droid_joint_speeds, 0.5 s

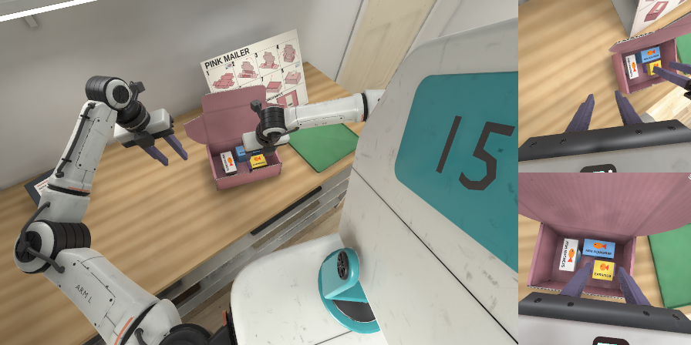R joints 108 12 -112 89 -92 67 -102, 546 -15 81, 35 1 -94, 2 -100 -1, 65. L joints 86 44 -64 79 94 -103 31, 536 249 167, 2 -25 -97, -10 -96 25, 50. Torso joints 289. Base. Camera 65 147 744, 52 -18 -84, -28 -96 3

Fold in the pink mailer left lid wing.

[0.08, 0.36, 0.19, -0.05, 0.39, 0.11, -0.01, 0.49, 0.08, -0.07, -0.03, -0.04, -0.04, 0.01, -0.54, 0.61, 0.002, 0.000, 0.000, 0.000]
